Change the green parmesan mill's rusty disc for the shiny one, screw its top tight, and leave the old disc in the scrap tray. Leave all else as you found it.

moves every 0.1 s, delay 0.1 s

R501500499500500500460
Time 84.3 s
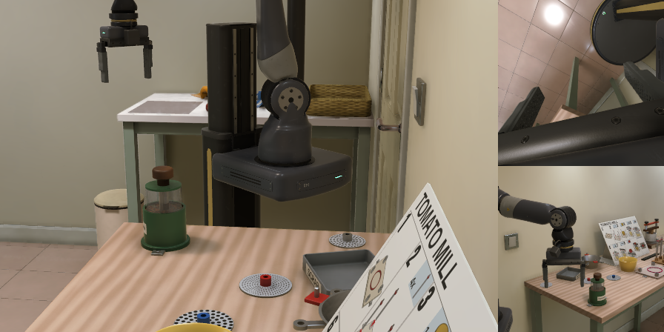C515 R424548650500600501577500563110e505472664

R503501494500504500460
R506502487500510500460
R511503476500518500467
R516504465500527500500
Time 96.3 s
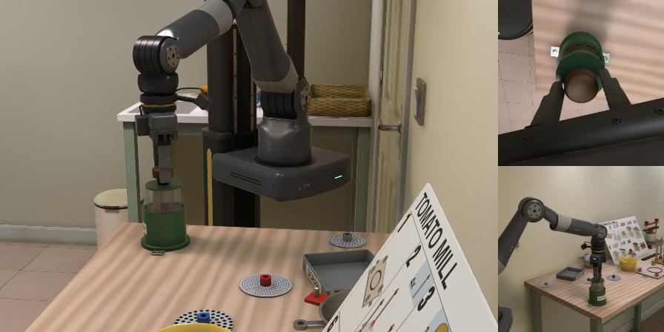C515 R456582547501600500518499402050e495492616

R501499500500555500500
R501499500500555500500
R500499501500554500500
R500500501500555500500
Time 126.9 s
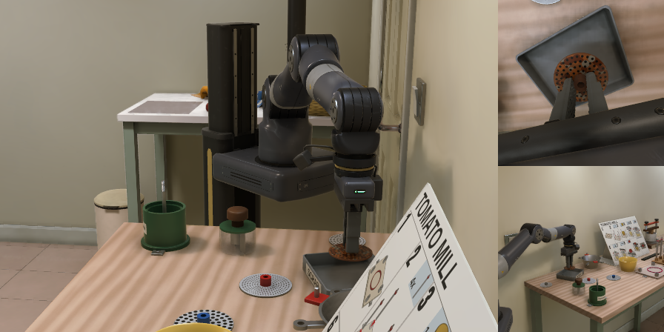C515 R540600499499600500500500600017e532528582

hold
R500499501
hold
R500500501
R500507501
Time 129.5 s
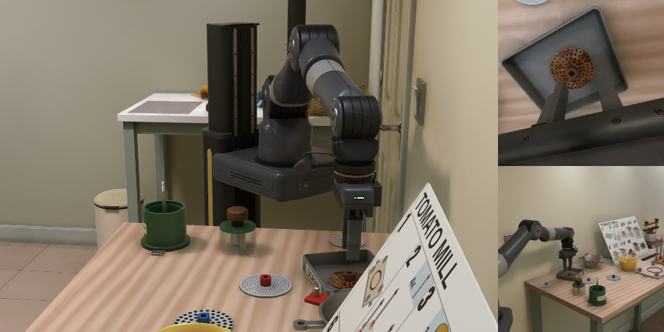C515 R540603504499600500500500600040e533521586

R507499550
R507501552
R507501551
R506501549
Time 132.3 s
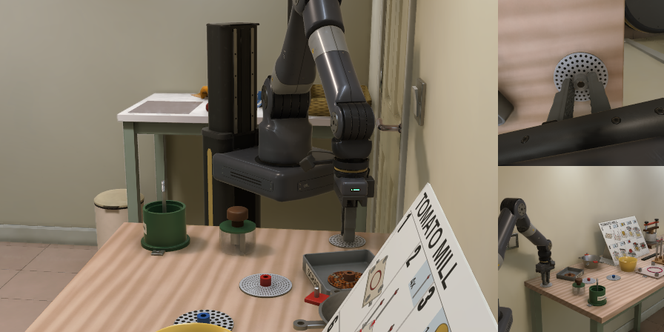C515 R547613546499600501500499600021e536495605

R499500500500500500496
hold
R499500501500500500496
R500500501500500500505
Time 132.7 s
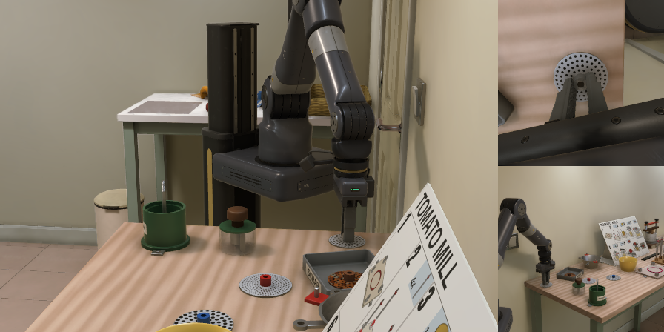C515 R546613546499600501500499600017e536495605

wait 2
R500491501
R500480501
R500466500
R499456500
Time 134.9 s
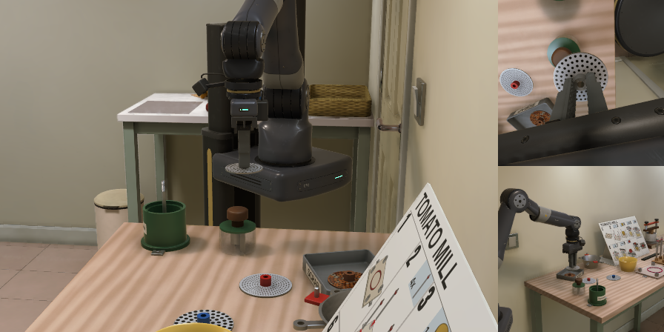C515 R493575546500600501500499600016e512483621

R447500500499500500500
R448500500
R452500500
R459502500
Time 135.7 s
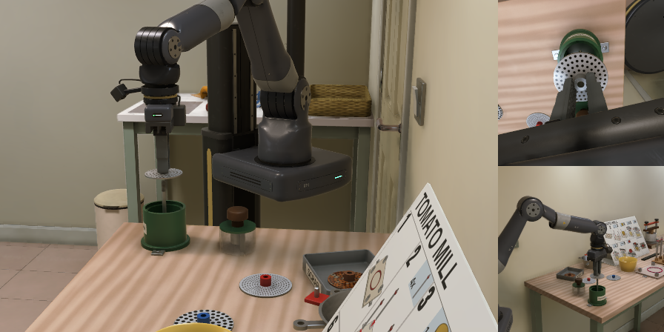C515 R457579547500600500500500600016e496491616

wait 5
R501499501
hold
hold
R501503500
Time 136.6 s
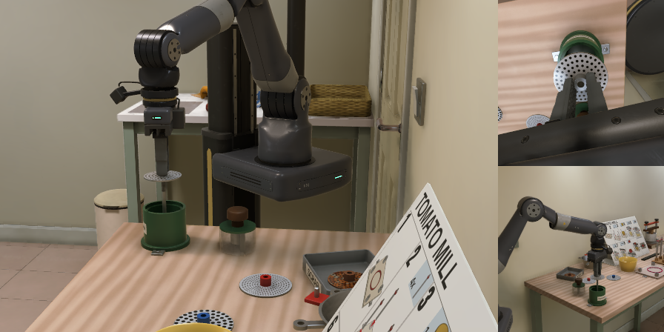C515 R456579547500600500500500600016e496491616

R501508500
R501510501
R501509501
R501509501
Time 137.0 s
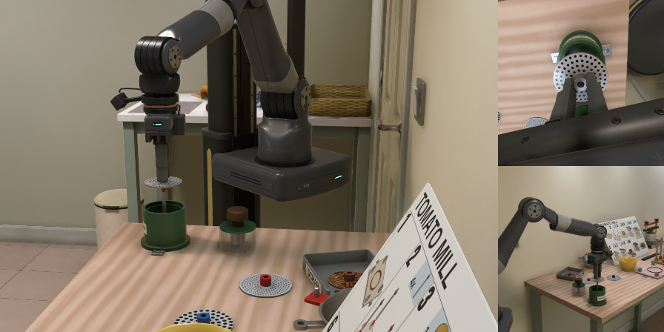C515 R457583547500600500500500600016e495492615

R500509500500499500500
R500506500500496500500
R501503500500492500500
R501501501500490500500
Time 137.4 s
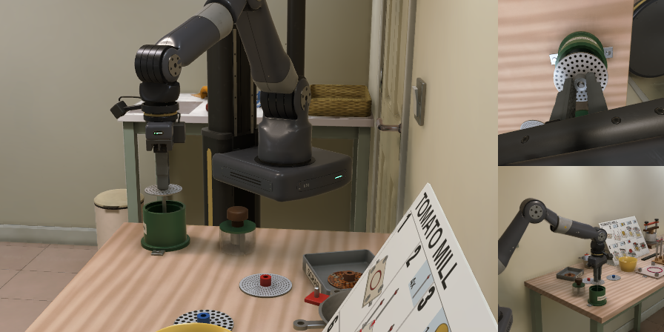C515 R457586547500600501495499600016e495493614

R500500502500490501500
R500500501500490500500
R500500499500490500500
R501500500500490500500
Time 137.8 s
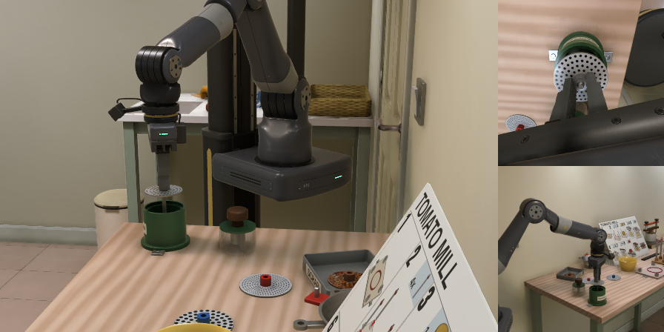C515 R457587547500600501482499598016e495493614

R502500501499490500500
R501500501499490500500
R500501501500491500500
R500501501500495500500
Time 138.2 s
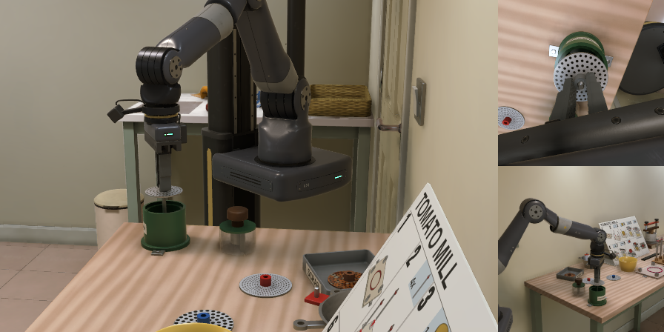C515 R457587547499600500467500594016e495493614

hold
hold
R500507501
R500514501
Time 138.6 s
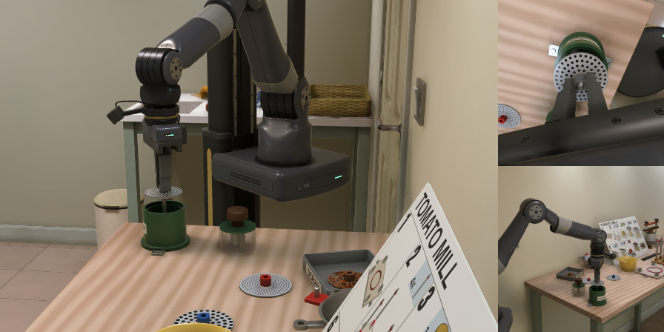C515 R457587547499600500463500593016e495493614

R501516500
R501513500
R501511501
R500509501
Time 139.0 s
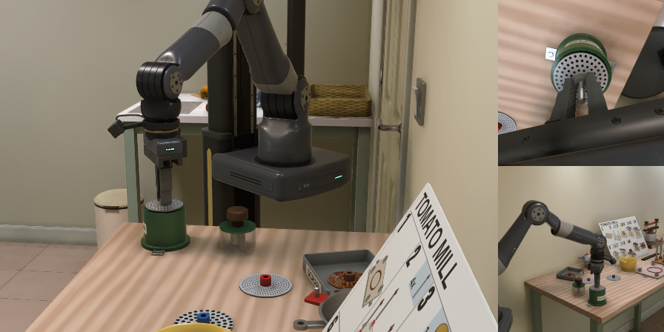C515 R457595547500600500463500593016e494495612

R500505501
hold
hold
R501500501500499500510
R501499501500499500516
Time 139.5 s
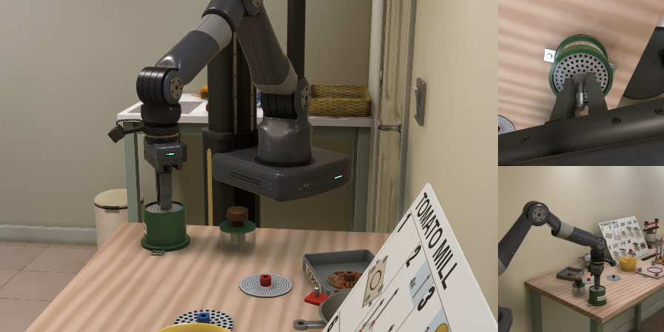C515 R457596547499600500463500593016e493496611

hold
hold
R500499500
R500497500
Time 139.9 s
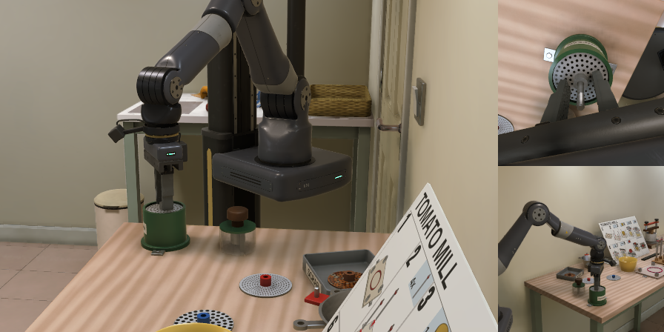C515 R457596547499600500462500592032e493496611

R500490501
R501480501
R501470501
R502464500500500500530
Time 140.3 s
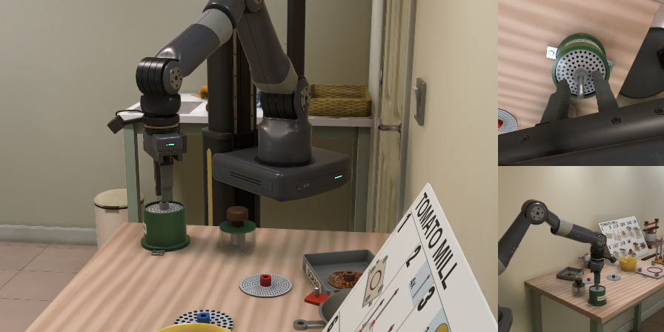C515 R457590547499600500462500592032e494494613

R508469499
R517481497
R532491493
R545499491
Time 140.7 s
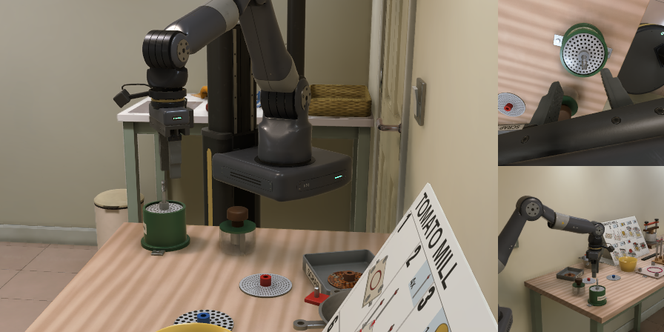C515 R462579546499600500462500593058e498490616

R551502489
R552504489
R546509490
R538515492
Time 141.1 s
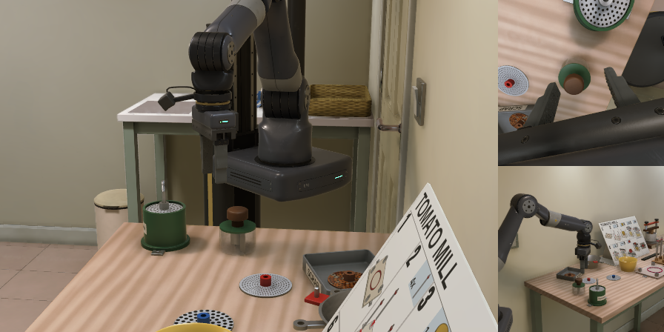C515 R484581540499600500462499592062e507489615

R524519496
R510519499
R502512500
hold
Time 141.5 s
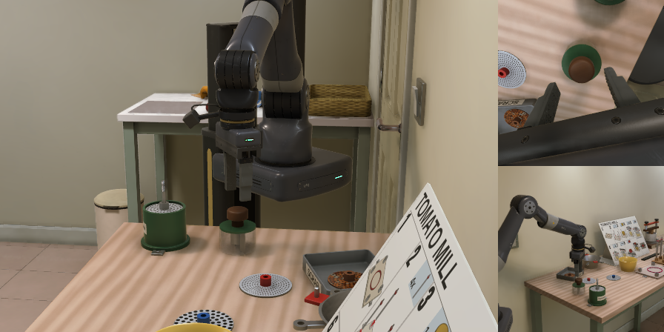C515 R492588538499600500462499592062e511490611

hold
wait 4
R499500501
hold
hold
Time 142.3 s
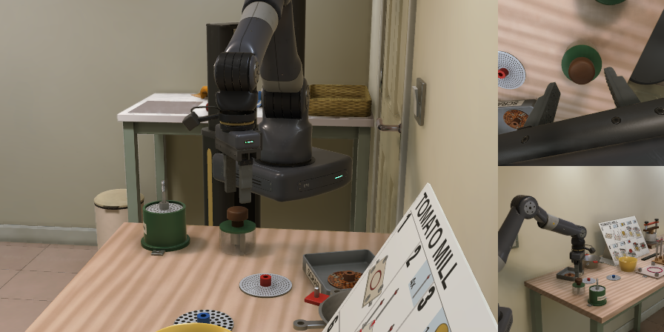C515 R492589538499600500462500592062e511491611

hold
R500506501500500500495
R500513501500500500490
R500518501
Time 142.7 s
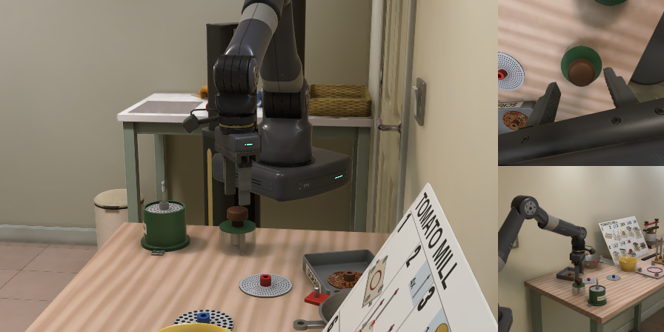C515 R492591538499600500462500592056e510491610

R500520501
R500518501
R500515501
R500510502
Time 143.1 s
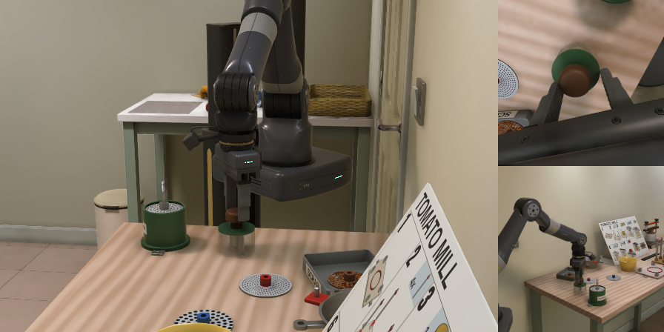C515 R492598538499600500462500592053e510494607

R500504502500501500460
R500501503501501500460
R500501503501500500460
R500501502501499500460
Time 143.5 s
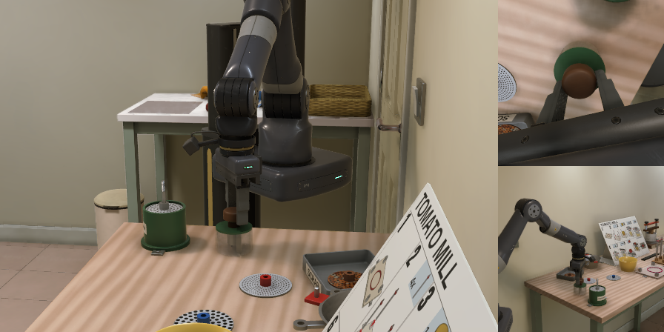C515 R492600538500600500463500593040e509495607

hold
hold
R500492502
R500481502
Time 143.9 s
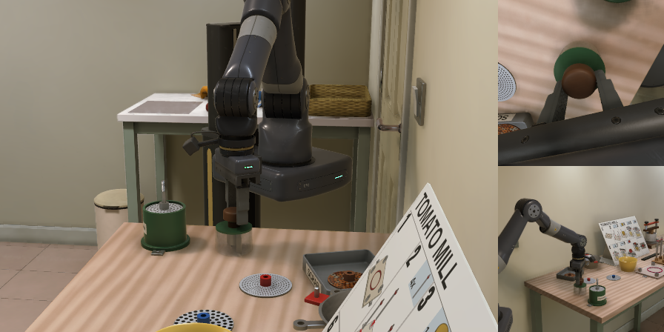C515 R492600538500600500462500592039e509495607

R500465500
R500455500
R499449501
R496448502
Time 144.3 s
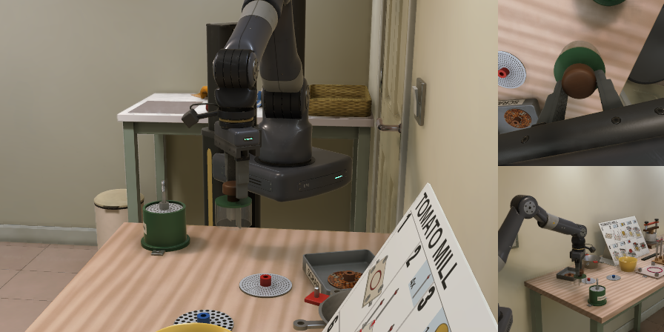C515 R492585538499600501462499592039e511490611

R487452504
R477460506
R466474508
R456486510
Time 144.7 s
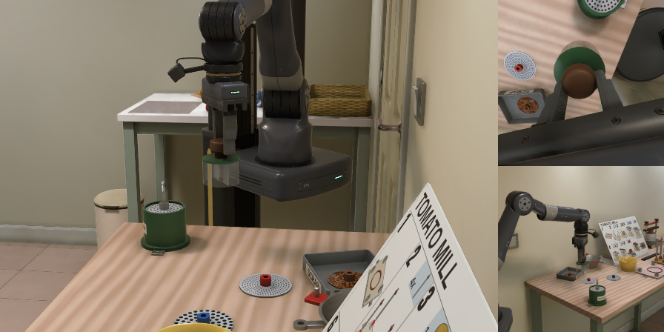C515 R486567540500600501462499593039e510486618

R451495511
R451499511
R458503510499500501500
R467506508
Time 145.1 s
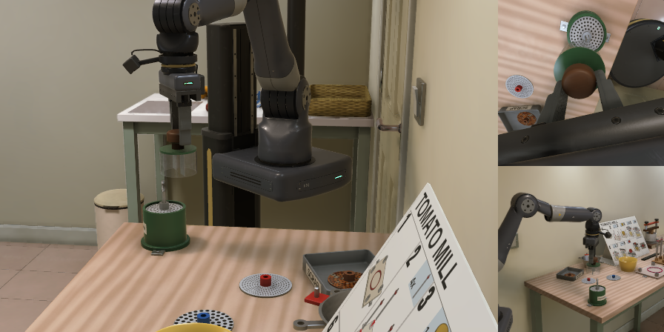C515 R464564545500600501462499593039e502487619

R481512505
R493514502
R499509501
hold
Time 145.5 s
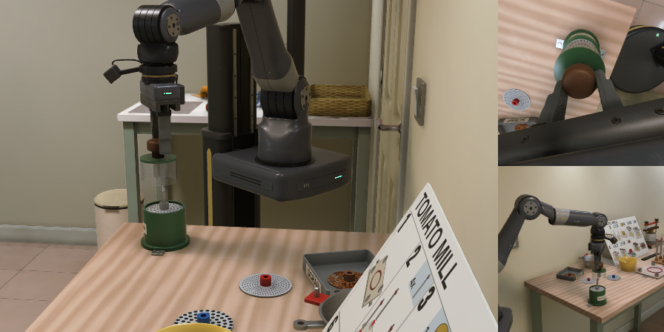C515 R456569547499600500462500593039e497489618

hold
R501499500
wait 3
R502499501
hold
R501499500
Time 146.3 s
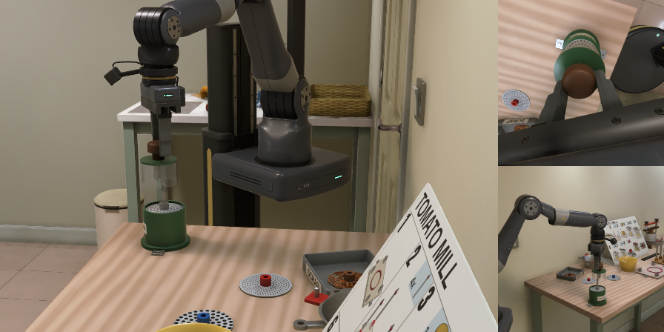C515 R457569547499600500462500593039e497489618

hold
hold
R504501502
R507504504
